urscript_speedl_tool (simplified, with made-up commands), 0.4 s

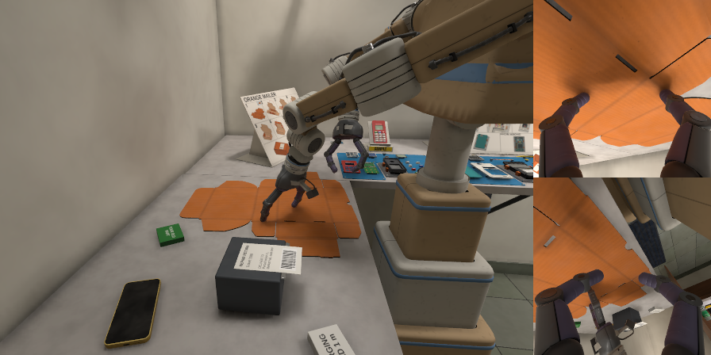R 227 318 825, -9 91 -39, 73 -21 -65, 46, tips 0 -33 139, 0 29 137. L 35 394 730, -22 94 27, -76 1 -65, 98, tips 0 61 146, 0 -54 146. Base. Camera 412, 0 38 93, 100 1 0

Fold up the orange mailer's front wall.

right: speedl(in_tool([-0.048, 0.042, 0.062, 0.10, 0.06, -0.66]), a=5)
right: rq_move(138)
right: set_thumb([0.000, -0.013, -0.004])
right: set_index([0.000, 0.018, 0.003])
left: speedl(in_tool([0.000, 0.000, 0.000, 0.00, 0.00, 0.00]), a=5)
left: rq_move(58)
left: set_thumb([0.000, 0.000, 0.000])
left: set_index([0.000, 0.000, 0.000])
set_base([0.000, 0.000, 0.000])
